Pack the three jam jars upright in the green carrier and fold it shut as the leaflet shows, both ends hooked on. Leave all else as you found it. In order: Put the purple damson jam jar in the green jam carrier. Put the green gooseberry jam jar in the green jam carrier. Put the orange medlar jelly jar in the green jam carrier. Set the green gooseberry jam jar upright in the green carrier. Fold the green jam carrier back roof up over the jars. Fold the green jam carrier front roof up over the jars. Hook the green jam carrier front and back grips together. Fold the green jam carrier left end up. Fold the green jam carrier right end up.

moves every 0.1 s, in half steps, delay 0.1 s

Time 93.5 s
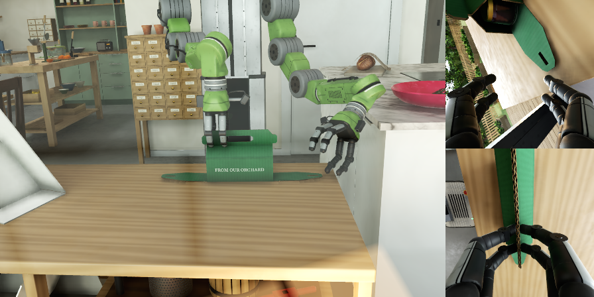C517 R497583530500600498490498401000t518491642i518506641m482507641r482491642e476521605 L569592516443562447553578534080t519548647i518452647m482452647r482548647e574557620

R500530511t500497501i500503502m500501501r500503500
Rt500496501i500504502m500502501r500501500
Rt500498501i500503502m500501501r500502500
Ri500501501m500499501r500503500 L500498500
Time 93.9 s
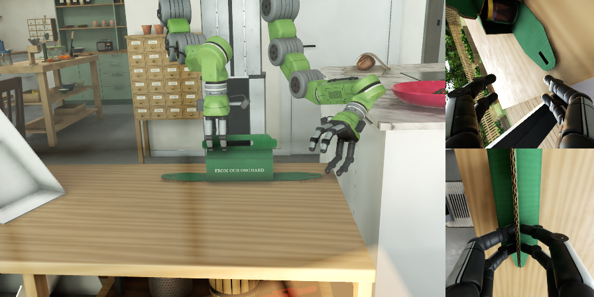C517 R497586530500600499490499401003t518488643i518507641m482508642r482491642e476522605 L569592516443562447553578534080t519548647i518452647m482452647r482548647e574557620

Rt500505499i500495500m500494500r500508499 L499500497
Rt500506499i500494499m500493499r500509498
Rt500507498i500492498m500491498r500511497
Rt500506498i500490496m500489496r500513495 L499498502
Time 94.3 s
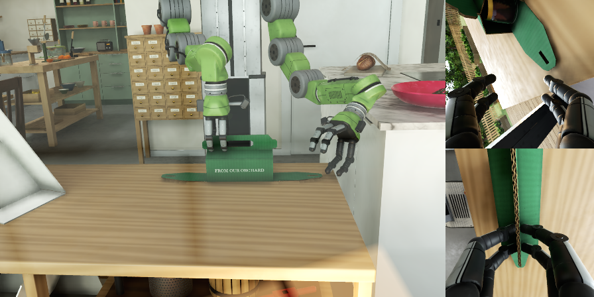C517 R497586530500600499490499401001t518490643i518508643m482508643r482492643e476522605 L569592516443562447553578534080t519548647i518452647m482452647r482548647e574557620

Rt500506497i500489495m500487495r500514494
Rt500507497i500487494m500486494r500515493
Rm500485493r500517492 L498504504500498500500
Rt500508496i500486493m500484492r500518492 L499512508
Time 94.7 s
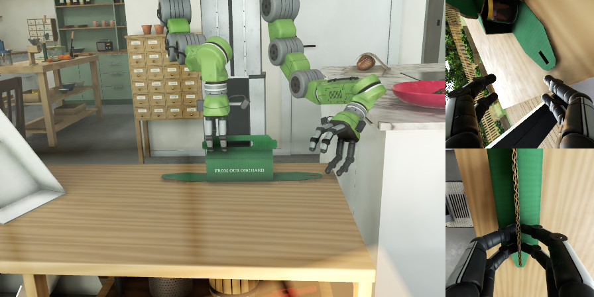C517 R497586530500600499490499401000t518491643i518507643m482508643r482492643e476522605 L569592516443562447553578534080t519548647i518452647m482452647r482548647e574557620

Rt500509496i500485493m500483492r500519491 L495518511500498500500
R499514508t500510495i500483492m500482491r500520490 L492518510
R499510508i500482491m500481490r500521489 L487512505
R499508508t500511494i500481490m500480489r500522488 L486508503
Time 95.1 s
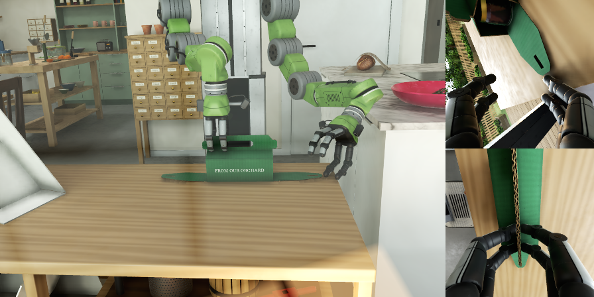C517 R497586530500600499490499401000t518492643i518507643m482507643r482492643e476522605 L568596518443562446552578535078t519546647i518452647m482452647r482548647e573558622

R501506509t500512494i500480489m500479489r500523488 L484504502
R501504509t500513493m500478488r500524487 L483500504t500504500
R499502508i500479488m500477487r500525486 L483490504500498500500
R499500508t500514492i500478487m500476486r500526485 L486478503t500503500
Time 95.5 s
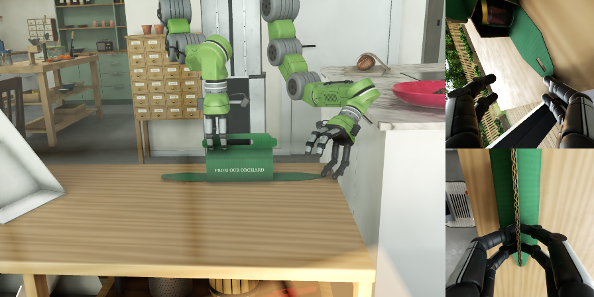C517 R497585531500600500490499401000t518492643i518506643m482507643r482493643e476522606 L566595518444563446553577535080t518548647i518452647m482452647r482548647e572559623

R499500508t500515492i500477486m500475485r500527484 L484458502501500503500t501500500
Rt500516491i500476485m500474484r500528483 L481438503502500505500
R500504506 L472428504504500506500t502495500
Rt500517491i500474484m500472483r500529482 L462430504506500507500t502494500
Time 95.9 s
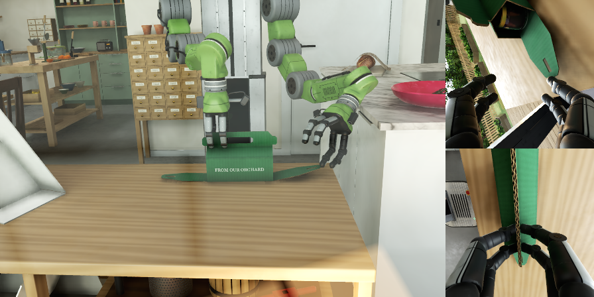C517 R497584531500600500490500400000t518492643i518506642m482507643r482493643e476522606 L564585518444563446552577536085t517553646i518452647m482452647r482548647e571558623

Rt500518490i500473483m500471482r500530481 L451436503508500508500t502493500
Ri500472482m500470481r500531480 L442444504508500508500t502494500
Rt500519489i500471481m500469480r500532479 L433452505505500509500t502495501
Rt500520488i500471480m500469479r500533477 L426460506503500508500
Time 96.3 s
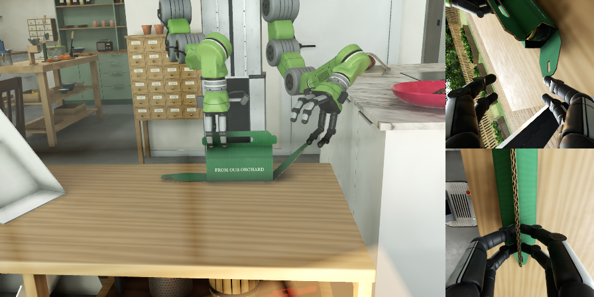C517 R497583531500600500490500400000t518492643i518506642m482507642r482493643e476522606 L555571519442564449550577539078t518546646i518452647m482452647r482548647e569554621

Ri500470479m500468478 L430472506
Rt500521487r500534476 L445484503t501504501
L467488501t500504500
Lt499503500
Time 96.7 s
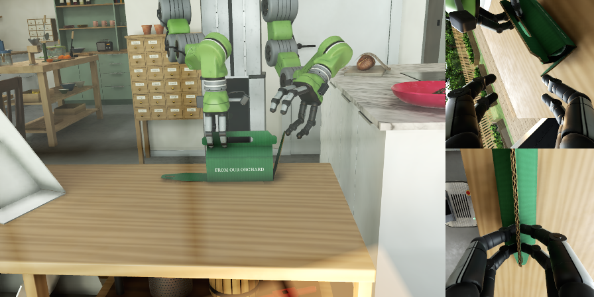C517 R497583531500600500490500400000t518492643i518506642m482507642r482493643e476522606 L542566519441563450548578540077t520545647i518452647m482452647r482548647e565554621

L496496505
hold
hold
R500508506 L493498501
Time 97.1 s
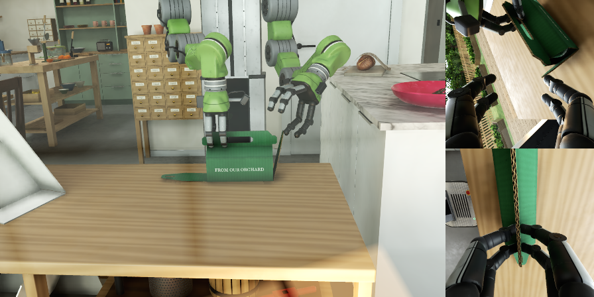C517 R497583531500600500490500400000t518493643i518506642m482507642r482493643e476522606 L542565519440563450548578540079t519547647i518452647m482452647r482548647e564554622

L486496503
L481494505
L476494505500498500500
L476496505
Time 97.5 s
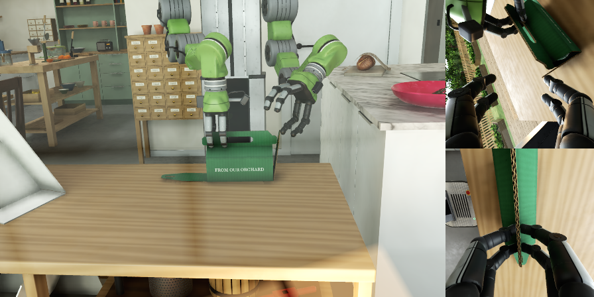C517 R497583531500600500490500400000t518493643i518506642m482507642r482493643e476522606 L539565520440563450548578540080t519548647i518452647m482452647r482548647e563554622

L479498504
L481498503
L481498503
L486500503
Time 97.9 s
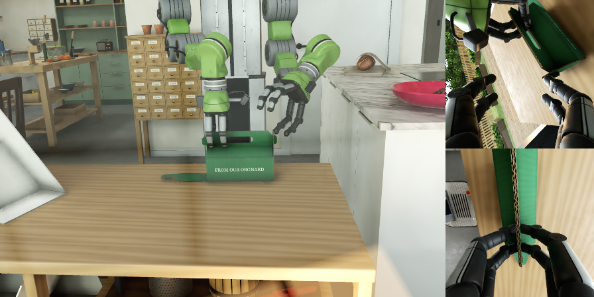C517 R497583531500600500490500400000t518493643i518506642m482507642r482493643e476522606 L535564520441563449548578541080t518548647i518452647m482452647r482548647e562554623

L488500502
L490496502
L493492501
L497486501t501498500
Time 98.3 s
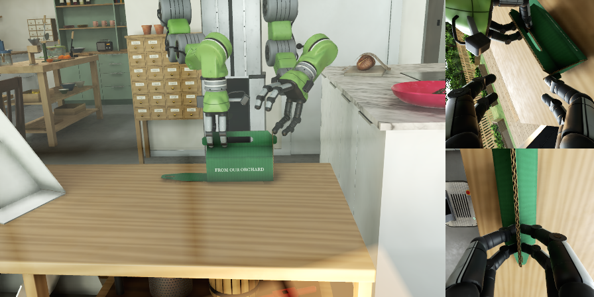C517 R497583531500600500490500400000t518493643i518506642m482507642r482493643e476522606 L534564520441563449548578540082t518550647i518452647m482452647r482548647e561554623

L506478500t501497500
L517480501t501496500
L527490498
Rt500520488m500467477 L522496498t499500500
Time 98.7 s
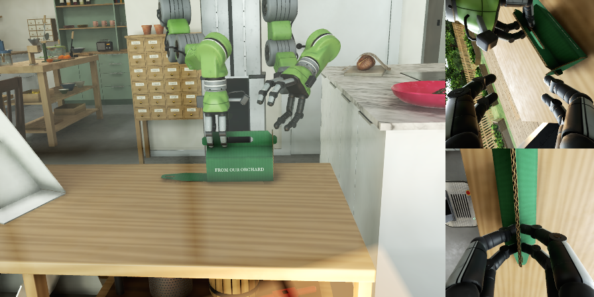C517 R497583531500600500490500400000t518493643i518506642m482507642r482493643e476522606 L536561520441563449548578540079t519548647i518452647m482452647r482548647e562553622

L511498500t500501500
L501498503
hold
Rt500519489i500471480m500468479r500533477
Rt500509495i500485492m500483491r500517491 L499506502
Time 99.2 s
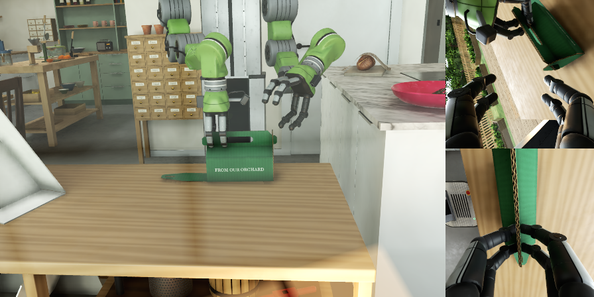C517 R497583531500600500490500400000t518492643i518506642m482507642r482493643e476522606 L538560520441563449548578541080t519548647i518452647m482452647r482548647e563553621

R500506506t500499500i500499500m500499500r500501500 L499516502
R500504506i500501500m500501500r500499500 L501530503
R500502506t500499500i500501500m500501500r500499500 L501546503
R500500506t500498500i500501500m500501500r500499500 L501558503
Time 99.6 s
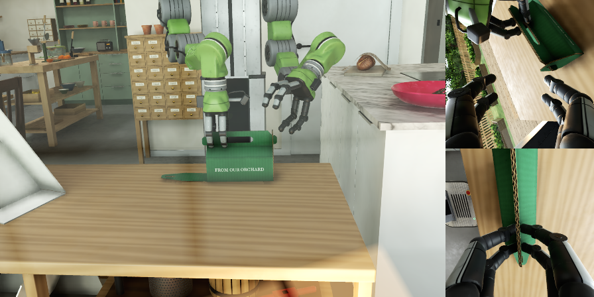C517 R497583531500600500490500400001t518491643i518508643m482508643r482492644e476522606 L538564520441563449548578541080t519548647i518452647m482452647r482548647e563554622

R500496504t500497500i500502500m500502500r500497500 L501564503
R498494504t500488502i500513502m500512502r500486502 L501562503
R498490504t500482502i500524502m500523502r500480502 L498556504
R498486504t500477503i500525503m500525503r500476503 L494544504
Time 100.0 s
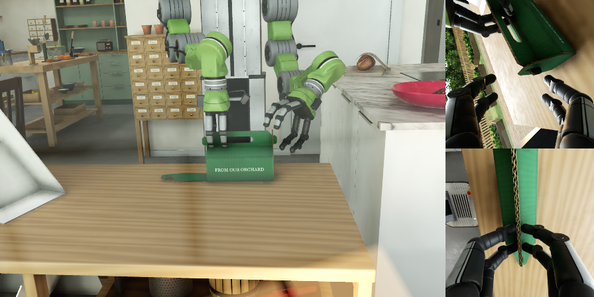C517 R497583532500600500490500400009t518487644i518511643m482512644r482488644e476521606 L539577520440563450548578541080t519548647i518452647m482452647r482548647e562558625

R498478504t500478502i500523502m500523502r500477502 L490530504
R497464503t500479501i500520501m500520501r500478501 L485516505
R497446503 L483508504
R490438504496498498500 L486502503
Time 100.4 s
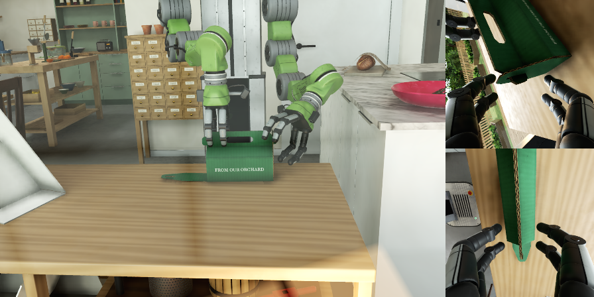C517 R497578532500600500490500400064t518459647i518539647m482540647r482461647e476519606 L537585520441563449548578541080t519548647i518452647m482452647r482548647e562560627

R479440504492494499500 L490500502
R464460504486488498500 L492498503
R451478503480482496500i500501500
R440494503476478494500e463558537 Le499498497
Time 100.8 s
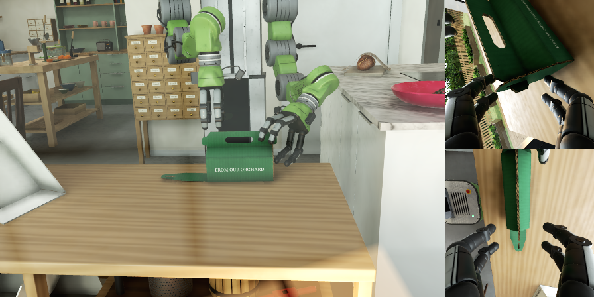C517 R493566532502600493495493400079t518452647i518547647m482547647r482453647e473517610 L535585520441563449548578541080t519548647i518452647m482452647r482548647e561560627

R436498504474476494500
R435500505474476496500
R436502504474476496500 L499498502
R438508503474476496500
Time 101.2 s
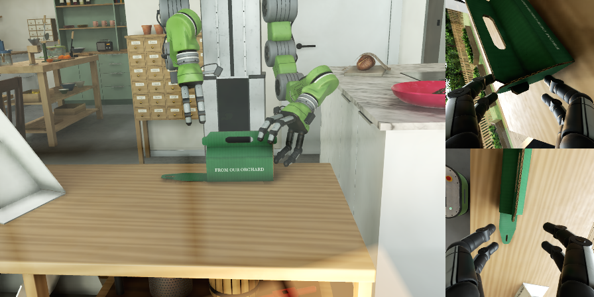C517 R480565531509597476511475404079t518452647i518548647m482547647r482453647e465530619 L535585520441563449548578541080t519548647i518452647m482452647r482548647e561560627

R444514500474476496500
R452524500474476494500
R460532498473476493500
R462538497472478495500
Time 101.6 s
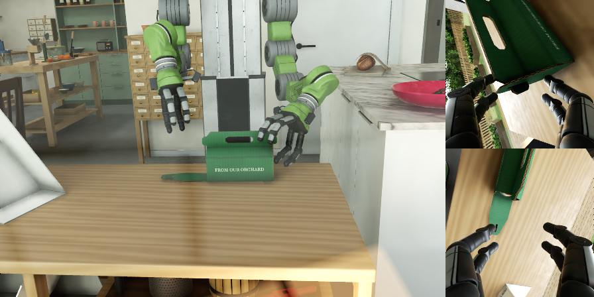C517 R469568531518590460526456414080t518452647i518548647m482547647r482452647e457540628 L535585520441563449548578541080t519548647i518452647m482452647r482548647e561560627

R464542498472478495500
R466542499472476495500
R466542499472476495500
R465542496472476495500
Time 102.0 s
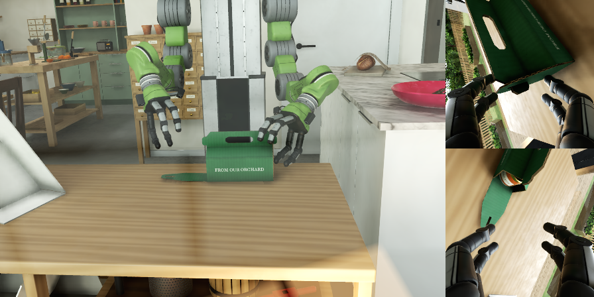C517 R461577529530579447538439430080t518452647i518548647m482547647r482452647e452550636 L535585520441563449548578541080t519548647i518452647m482452647r482548647e561560627

R467542497473476493500
R470542498476480494500
R477544499482486497500
R485536500487492499500
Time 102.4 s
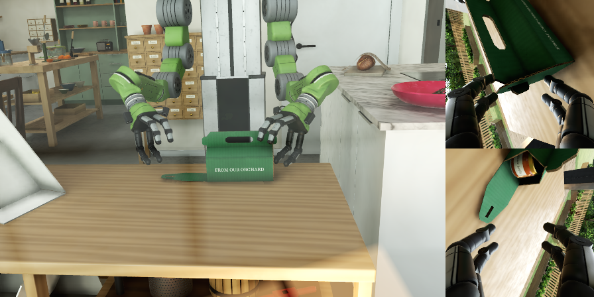C517 R455586528543566439545425450080t518452647i518548647m482547647r482452647e448556640 L535585520441563449548578541080t519548647i518452647m482452647r482548647e561560627

R493528501494496500500
R499516502
hold
hold
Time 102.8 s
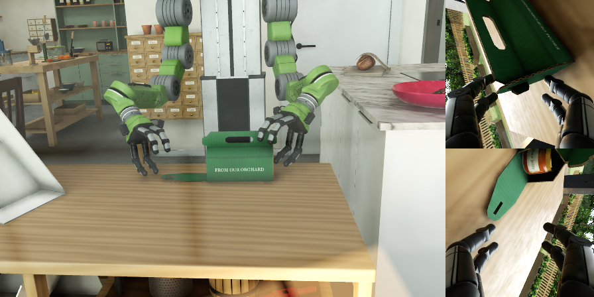C517 R453592528547563437546422457080t518452647i518548647m482547647r482452647e447558640 L535585520441563449548578541080t519548647i518452647m482452647r482548647e561560627

R501498503
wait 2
R502498501
hold
R502498501
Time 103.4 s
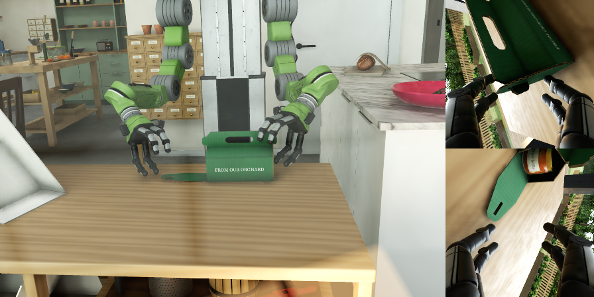C517 R453592528546563437546423457080t518452647i518548647m482547647r482452647e447558640 L535585520441563449548578541080t519548647i518452647m482452647r482548647e561560627

hold
hold
R499508502
R501516503
R503518503
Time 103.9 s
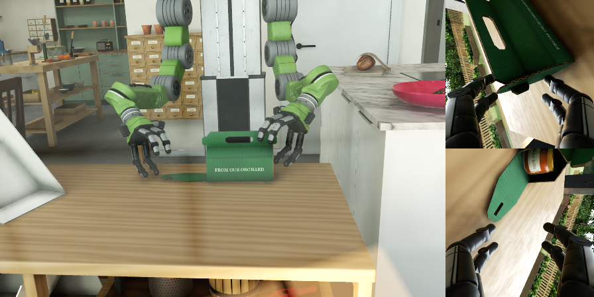C517 R453594527546563438546423456080t518452647i518548647m482547647r482452647e447558640 L535585520441563449548578541080t519548647i518452647m482452647r482548647e561560627

R507514503
R512510503
R514504502
R515500500
